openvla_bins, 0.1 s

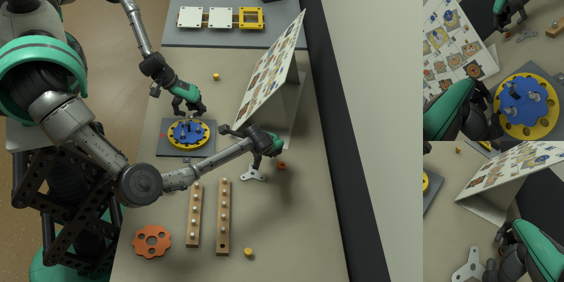R 149 55 1350, 1 68 73, 44 -66 61, 21, tips 16 22 107, 17 72 108, 6 44 74, -10 41 66, -22 39 59. L -72 -80 1475, 1 70 72, -100 -3 3, 11, tips 17 -28 106, 17 -66 108, 6 -44 74, -10 -40 66, -21 -39 59. Base. Camera 1051, 0 -70 -72

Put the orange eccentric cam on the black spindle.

139 130 132 127 145 147 56 128 128 128 128 128 128 128 128 128 128 128 128 128 128 128 128 128 128 128 128 128 29 128 128 128 128 128 128 128 128 128 128 128 128 128 128 128 128 128 128
